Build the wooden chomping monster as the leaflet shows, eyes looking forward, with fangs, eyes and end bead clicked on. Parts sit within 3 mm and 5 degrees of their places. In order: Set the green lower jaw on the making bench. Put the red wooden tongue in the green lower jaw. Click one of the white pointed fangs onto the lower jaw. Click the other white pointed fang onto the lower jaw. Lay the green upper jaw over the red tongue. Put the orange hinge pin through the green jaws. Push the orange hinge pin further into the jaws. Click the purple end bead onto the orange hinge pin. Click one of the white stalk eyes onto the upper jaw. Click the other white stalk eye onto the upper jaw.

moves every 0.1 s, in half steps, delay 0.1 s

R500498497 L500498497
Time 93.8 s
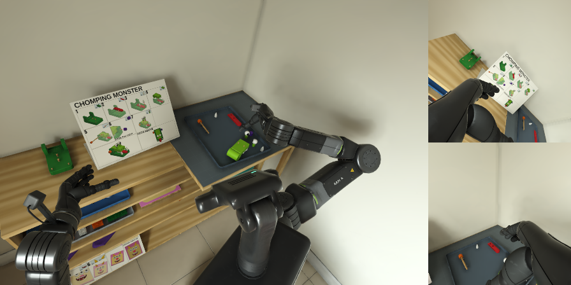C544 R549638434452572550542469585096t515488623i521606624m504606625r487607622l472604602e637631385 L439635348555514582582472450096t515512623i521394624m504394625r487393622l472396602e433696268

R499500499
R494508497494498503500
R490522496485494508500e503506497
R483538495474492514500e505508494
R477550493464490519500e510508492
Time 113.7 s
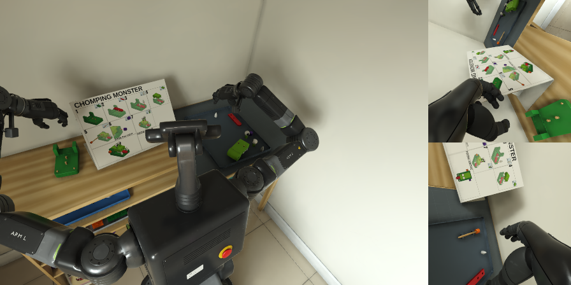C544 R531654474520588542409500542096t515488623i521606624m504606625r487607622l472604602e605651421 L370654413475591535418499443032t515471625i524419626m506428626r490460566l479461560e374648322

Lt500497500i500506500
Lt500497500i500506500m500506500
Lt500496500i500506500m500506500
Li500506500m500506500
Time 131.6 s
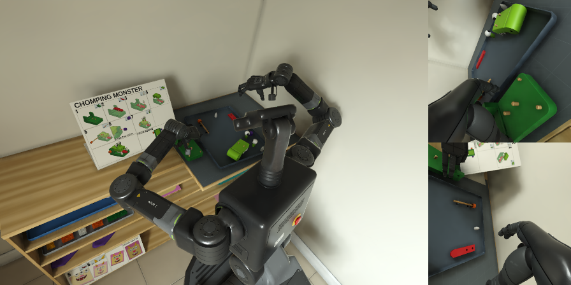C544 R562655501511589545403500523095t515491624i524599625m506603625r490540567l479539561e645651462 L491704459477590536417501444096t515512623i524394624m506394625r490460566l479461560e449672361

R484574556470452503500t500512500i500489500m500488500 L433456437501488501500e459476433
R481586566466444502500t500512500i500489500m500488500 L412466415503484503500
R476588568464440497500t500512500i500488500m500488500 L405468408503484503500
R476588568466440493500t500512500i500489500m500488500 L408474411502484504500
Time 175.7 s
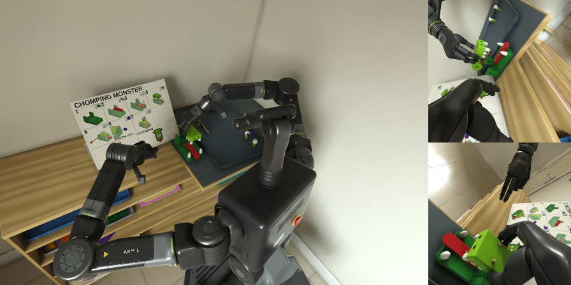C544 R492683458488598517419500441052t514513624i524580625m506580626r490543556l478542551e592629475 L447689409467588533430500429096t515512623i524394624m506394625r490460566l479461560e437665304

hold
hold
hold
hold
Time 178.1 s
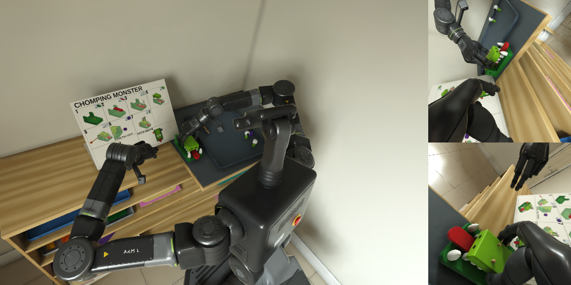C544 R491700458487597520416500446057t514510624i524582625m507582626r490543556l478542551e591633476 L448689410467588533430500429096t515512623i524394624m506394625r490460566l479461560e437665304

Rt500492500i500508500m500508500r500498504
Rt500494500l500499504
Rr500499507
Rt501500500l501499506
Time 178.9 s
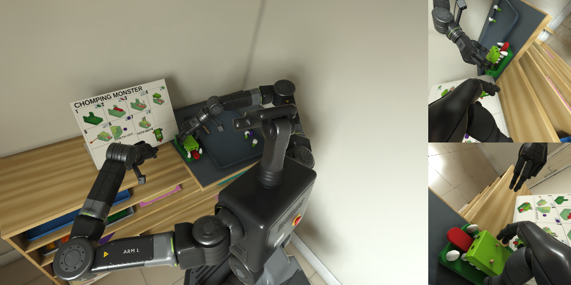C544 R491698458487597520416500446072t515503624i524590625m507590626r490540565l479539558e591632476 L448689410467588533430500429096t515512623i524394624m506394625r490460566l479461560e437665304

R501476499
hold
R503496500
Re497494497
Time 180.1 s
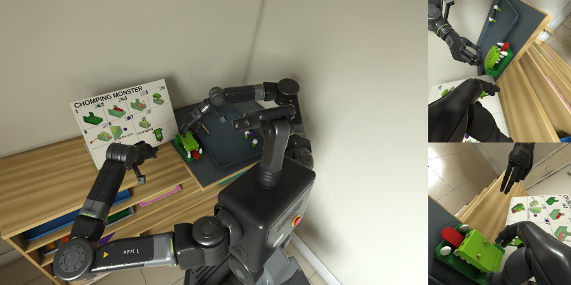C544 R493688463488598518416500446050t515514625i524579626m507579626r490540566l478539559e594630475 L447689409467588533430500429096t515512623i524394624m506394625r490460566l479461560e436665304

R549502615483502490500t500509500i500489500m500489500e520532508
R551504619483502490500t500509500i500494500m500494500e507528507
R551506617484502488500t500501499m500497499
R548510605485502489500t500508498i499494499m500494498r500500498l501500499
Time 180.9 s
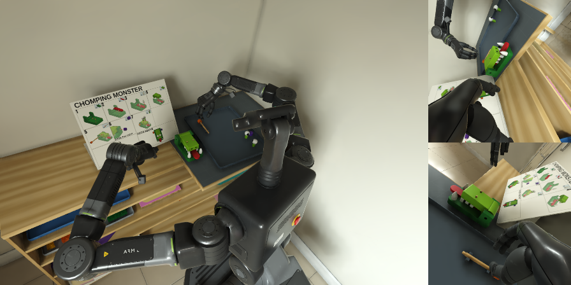C544 R509693499500600500414499448020t515529624i523564625m507564625r490540566l479539559e596642478 L448689410467588533430500429096t515512623i524394624m506394625r490460566l479461560e436665304

Rt500498501m500502501
hold
hold
hold
R500522497e494502500
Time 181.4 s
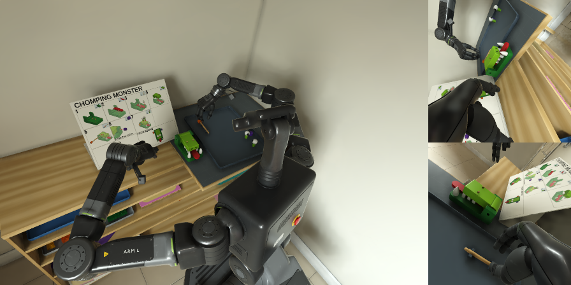C544 R509696500501600500414500448023t515527624i523566625m507566626r490540566l479539560e595644478 L448689410467588533430500429096t515512623i524394624m506394625r490460566l479461560e437665304

R500544497501502501500
R500560497
R501554499
R501544499
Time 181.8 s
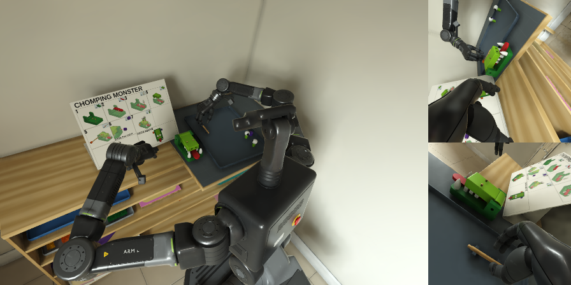C544 R509704500500600500414500449023t515528624i523566625m507566626r490540566l479539560e595645478 L448689410467588533430500429096t515512623i524394624m506394625r490460566l479461560e437665304

R501528499
R501514499
hold
hold
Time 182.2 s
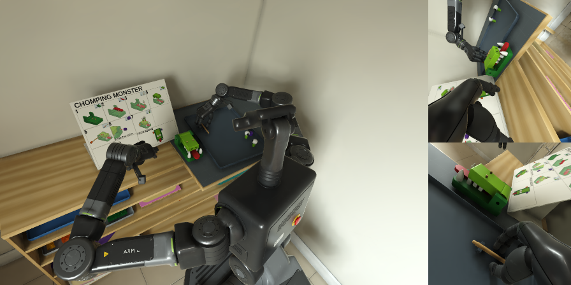C544 R509710500500600500414500449023t515528624i523566625m507566626r490540566l479539560e595649479 L448689410467588533430500429096t515512623i524394624m506394625r490460566l479461560e437665304

hold
Rt500506500i500496500m500494500
hold
Rt500506500i500496500m500494500
Rt500505500i500496501m500494500
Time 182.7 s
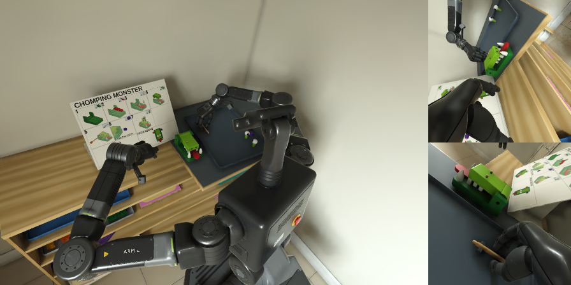C544 R509710500500600500414500449014t515532625i523562625m507561626r490540566l479539560e595649479 L448689410467588533430500429096t515512623i524394624m506394625r490460566l479461560e437665304

Rt500505500i500496500m500494500
Rt500505500i500495500m500494500
Rt500501500i500494500m500499500
Ri500495500m500499499
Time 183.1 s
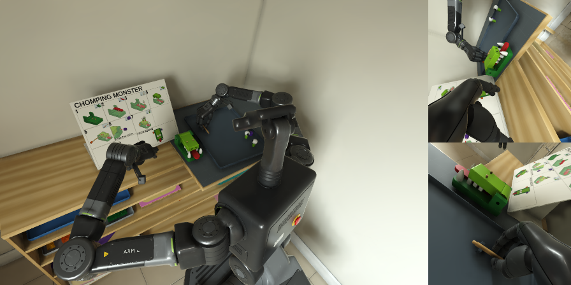C544 R509710500500600500414500449006t515536625i523558626m507556627r490540566l479539560e595649479 L448689410467588533430500429096t515512623i524394624m506394625r490460566l479461560e437665304

Rt500502499m499497498
Rt500508498i500498499m499494498r500500499l500500499
Rt501512497i499496498m499493498r500500497l500500497
Rt501513496l501500497
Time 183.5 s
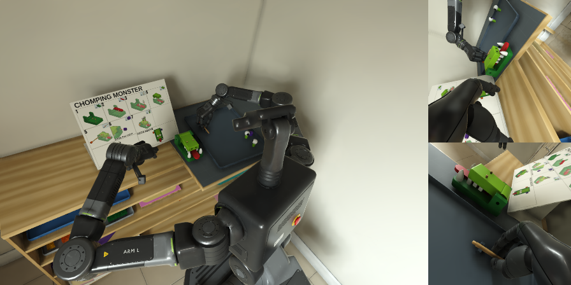C544 R509710499500600500414500449005t515536625i524556626m506556626r490540566l479539560e595649479 L448689410467588533430500429096t515512623i524394624m506394625r490460566l479461560e437665304

Ri499495498m500493497r500500497
Rr500500497l501501498
Rl500500498
Rr500500497l500500498
Rr500500497l500500498
R501494499
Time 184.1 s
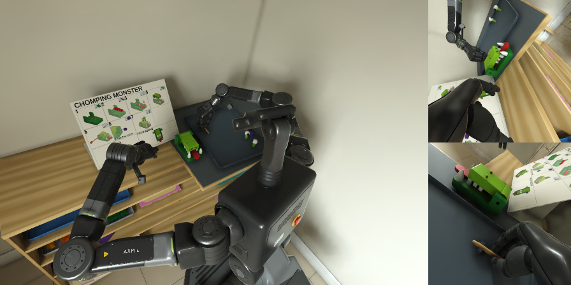C544 R509710500500600500414500449003t515537625i524556626m507555626r490540561l479540555e595649479 L448689410467588533430500429096t515512623i524394624m506394625r490460566l479461560e437665304

R500476497500498500500r500501497l500501498
R495454493501496499500
R485434484503486497500e477466495
R472430469505474494500r499501499l500501499
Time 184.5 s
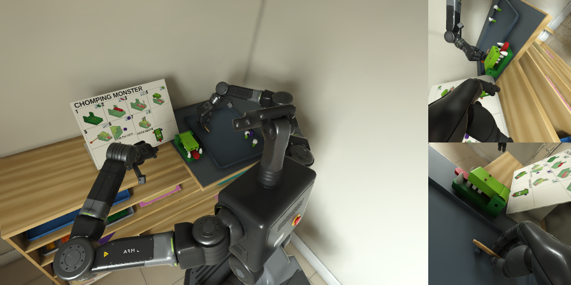C544 R509706499500600500414500448003t516537625i524556626m507555626r490541558l479541552e595648479 L448689410467588533430500429096t515512623i524394624m506394625r490460566l479461560e437665304

R448428447509456490500
R430430428515440487500
R417438416519428485500r500501499l500500499e370460468
R415454412523424486500e369464457
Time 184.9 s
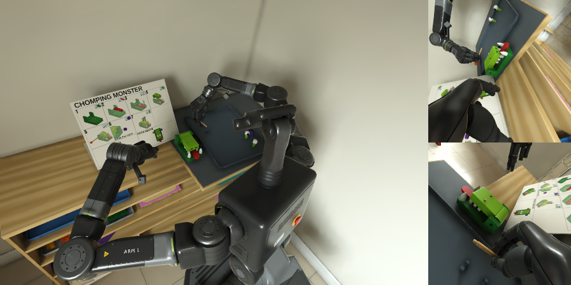C544 R502695493504600505427506432003t516537625i524556626m507555626r490542557l478542552e582641477 L448689410467588533430500429096t515512623i524394624m506394625r490460566l479461560e437665304

R416472411524422489500e370470447
R419488410524422492500
R419500410524422495500
R421510412525424496500
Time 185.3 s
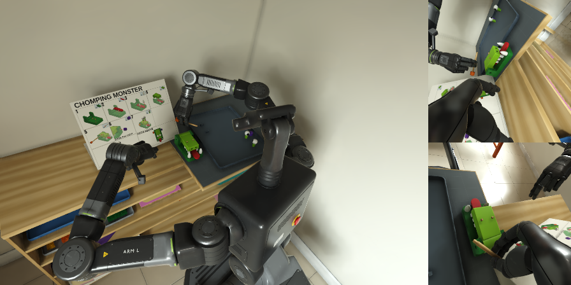C544 R484687475504597525475525406003t516537625i524556626m507555626r490542556l478541551e559635467 L447689409467588533430500429096t515512623i524394624m506394625r490460566l479461560e437665304

R421524412527424500500e403504431
R425540416526426504500e418510436
R431554424523430507500e431516442
R445560436519436506500e446534456
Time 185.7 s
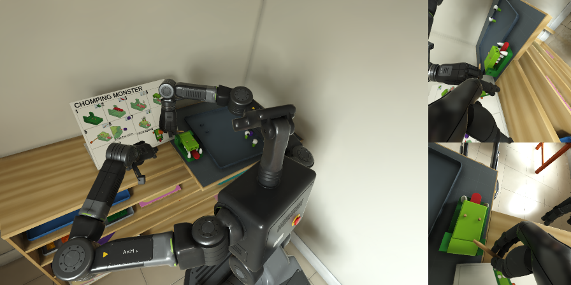C544 R470690461491592538517539410003t516537625i524556626m507555626r490542556l478541551e541635455 L447689409467588533430500429096t515512623i524394624m506394625r490460566l479461560e437664304

R477552466513456504500e480536487
R507540493507476504500
R520522508503492503500
hold
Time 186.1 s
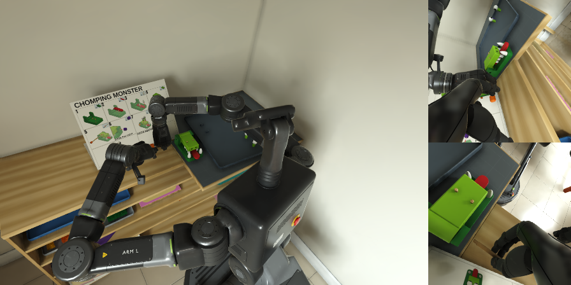C544 R461701451473587542547550427003t516537625i524556626m507555626r490542556l478541551e536641451 L447690409467588533430500429096t515512623i524394624m506394625r490460566l479461560e437665304

hold
hold
hold
R504498504499496501500
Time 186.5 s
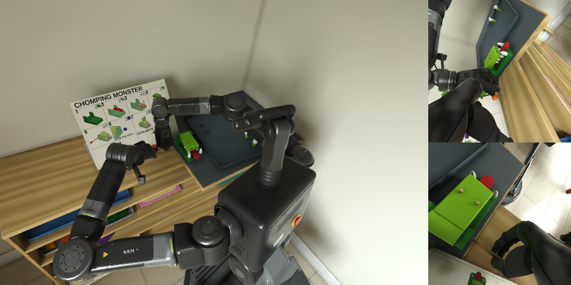C544 R462703451472586542547550428003t516537625i524556626m507555626r490542556l478541551e537641452 L447689409467588533430500429096t515512623i524394624m506394625r490460566l479461560e437665304

R507498507497492503500
R509498505
R509498505
R512498505
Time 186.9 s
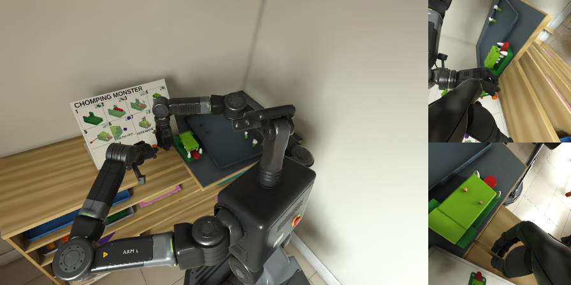C544 R463703452470587540549550429003t516537625i524556626m507555626r490542556l478541551e538641454 L447689409467588533430500429096t515512623i524394624m506394625r490460566l479461560e437665304

R515498508
R522496512
R526496516i498494498r500501500
R531498517
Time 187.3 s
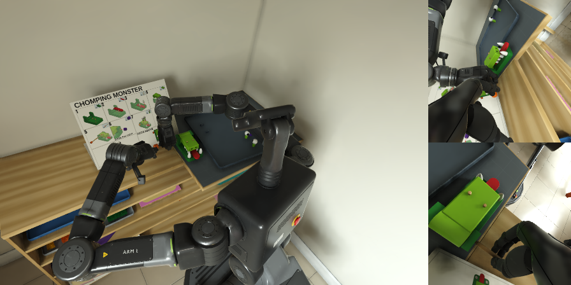C544 R465703453470587540549550429003t516537625i524556626m507555626r490542556l478541551e540641456 L447689409467588533430500429096t515512623i524394624m506394625r490460566l479461560e437665304

R529498516
R525498514
R522498512
R515498508
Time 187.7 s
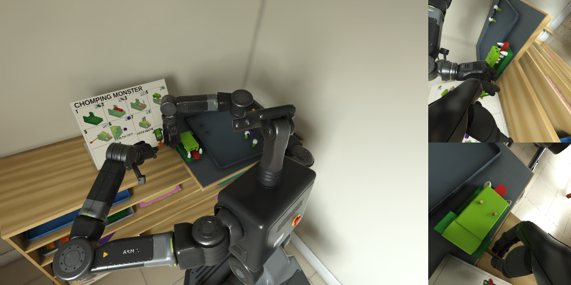C544 R470703457469586540549550429003t516537625i523556626m507555626r490543556l478541551e545640460 L447689409467588533430500429096t515512623i524394624m506394625r490460566l479461560e437665304

hold
hold
hold
Rt501508497i499496498m499495497
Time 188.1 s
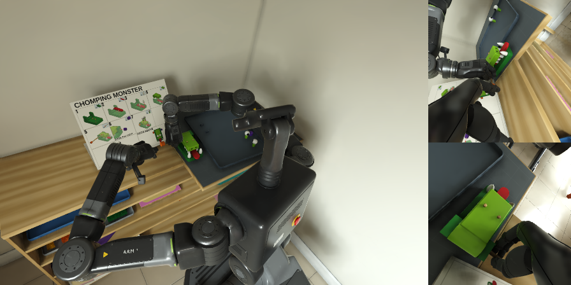C544 R471703458470587540549550429003t516537625i523556626m507555626r490543556l478541551e546640461 L447689409467588533430500429096t515512623i524394624m506394625r490460566l479461560e437665304

Rt500503499i500499499m500498499
Rt500499500i500501500m500501500
Rt500499500i500502500m500502500
Rt500499500i500502500m500502500
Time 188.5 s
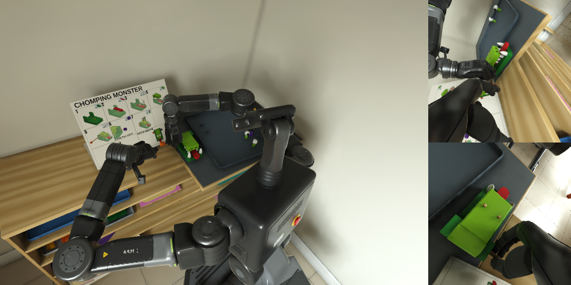C544 R471703458470587540549550429006t516535625i523557625m507556626r490543556l478541551e546640461 L447689409467588533430500429096t515512623i524394624m506394625r490460566l479461560e437665304

Rt500498500i500503500m500503500
Rt500495500i500505500m500507500r500499501l500499501
Rt500490499i500510500m500511499r500500503
Rt500489499i500512500m500512499r500499504l501498505
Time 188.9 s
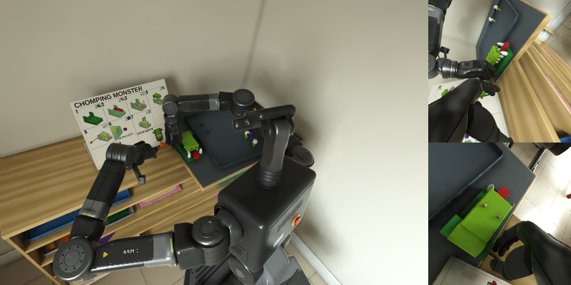C544 R471703458470587540549550429014t515532625i523561625m507561626r490542557l478541551e546640461 L447689409467588533430500429096t515512623i524394624m506394625r490460566l479461560e437665304

Rt500492500r500497505l501499504
Rr500498506
Rl500500502
Rr500501503
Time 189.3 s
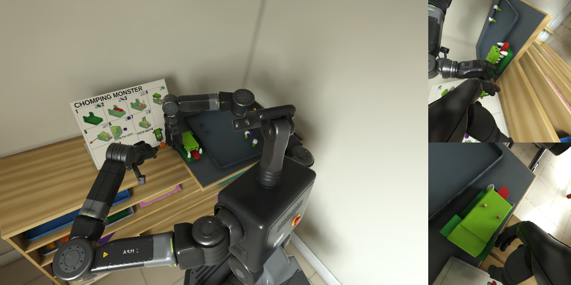C544 R471703458470587540549550429034t515523624i523571625m507571625r490540562l478539555e546640461 L447689409467588533430500429096t515512623i524394624m506394625r490460566l479461560e437665304

Rr500500502l500500502
hold
Rl501500502
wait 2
Rl500500501
hold
R504498501
hold
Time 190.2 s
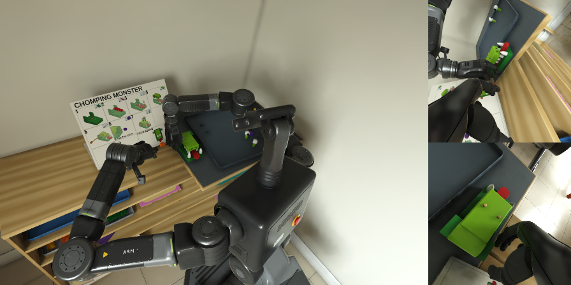C544 R471703458470587540549550429034t515522625i523572625m507572625r490540566l479539559e546640461 L447689409467588533430500429096t515512623i524394624m506394625r490460566l479461560e437665304

hold
hold
R504474498e501482496
R511448497499502501500
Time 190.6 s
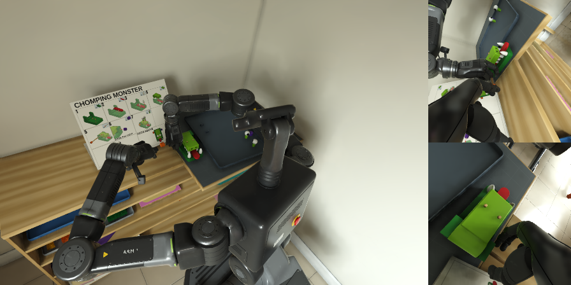C544 R472703458470587540549550429034t515522625i523572625m507572625r490540566l479539559e546640461 L447689409467588533430500429096t515512623i524394624m506394625r490460566l479461560e437665304

R528424487496510502500
R550418478492518503500
R574414470485528505500e572454531
R592412464480536507500
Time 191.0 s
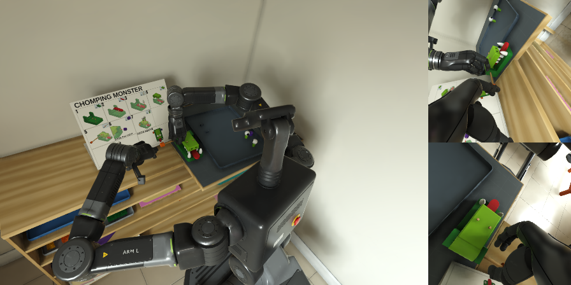C544 R478689455471588539543548424034t515522625i523572625m507572625r490540566l479539559e551634463 L447689409467588533430500429096t515512623i524394624m506394625r490460566l479461560e437665304

R606416469476546511500
R617422482474554514500
R622444511471564520500e668502542
R621464540470570524500e686518531
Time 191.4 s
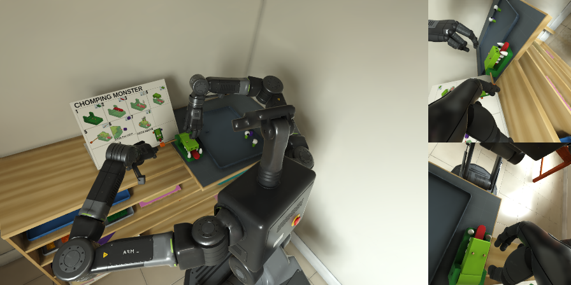C544 R498674450475591534514538408034t515522625i523572625m507572625r490540566l479539559e573627471 L447689409467588533430500429096t515512623i524394624m506394625r490460566l479461560e437665304

R611486571469572528500e689542518
R599496593473572530500e674556502
R576508612479566529500e644560490
R554508625484560529500e608552485
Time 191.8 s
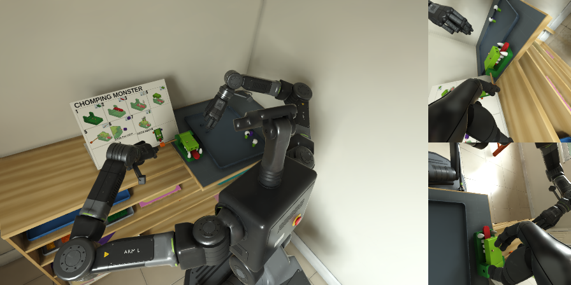C544 R518672464473592528464518408034t515522625i523572625m507572625r490540566l479539559e608633475 L448689410467588533430500429096t515512623i524394624m506394625r490460566l479461560e437665304

R534508629490550526500e569540487
R524510622494542522500e543530491
R515510600497532516500
R509504573498524511500
